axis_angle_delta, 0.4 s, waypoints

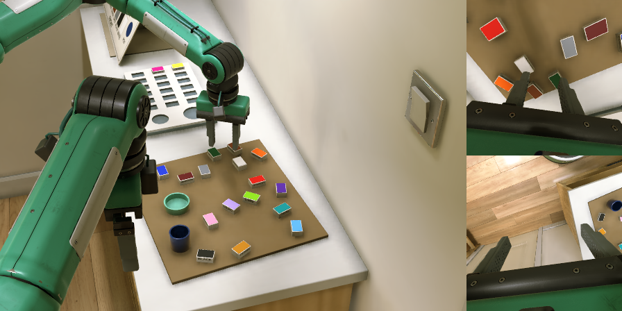R 438 -245 328, 0 0 -100, 0 100 0, 110. L 626 279 73, 0 0 -100, -93 37 0, 45. Camera 505 -909 974, 9 78 -62, 99 -13 -1

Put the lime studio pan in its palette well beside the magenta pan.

right position: 0.0 -0.1 0.0; rotation: 0.65 -0.76 0.05 0.1
left position: 4.2 -13.2 -1.2; rotation: -0.03 -0.04 -1.00 9.0
